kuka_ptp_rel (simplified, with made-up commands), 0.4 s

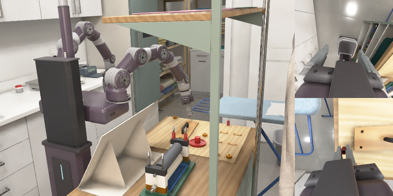R joints 18 54 24 63 -17 34 73, 542 -386 58, 6 -19 -98, -97 -23 -2, 16. L joints -8 23 23 99 0 35 8, 444 135 177, 0 0 -100, 0 -100 0, 94. Torso joints 770. Base. Camera -1117 -1024 693, 83 47 -28, 48 -88 -5

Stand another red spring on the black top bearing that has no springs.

R: PTP_REL {A1 6.56, A2 -16.83, A3 5.74, A4 16.10, A5 0.50, A6 -1.95, A7 -0.03}
R: GRIP(0.0)
L: PTP_REL {A1 0.01, A2 0.08, A3 -0.03, A4 -0.09, A5 0.01, A6 0.06, A7 -0.02}
